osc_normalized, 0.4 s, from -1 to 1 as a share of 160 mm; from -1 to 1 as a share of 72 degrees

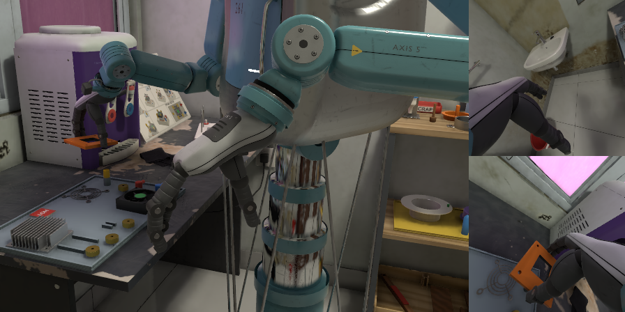R 376 -354 848, 0 0 -100, 42 -91 0, 87, tips 15 -4 124, 21 97 125, 4 98 125. L 350 340 921, 0 0 -100, -100 0 0, 96, tips 15 12 123, 21 -106 124, 4 -106 125. Base. Camera 533 788 1163, -41 -86 -31, -90 43 2

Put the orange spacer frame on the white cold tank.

[-0.418, -0.407, 0.083, 0.001, 0.001, -0.158, -0.50, 0.000, 0.000, 0.000, 0.000, 0.000, 0.000, 0.000, 0.000, 0.000, 0.000, 0.000, 0.000, 0.000, 0.000, 0.000, -1.00, 0.000, 0.000, 0.000, 0.000, 0.000, 0.000, 0.000, 0.000, 0.000, 0.000, 0.000, 0.000]
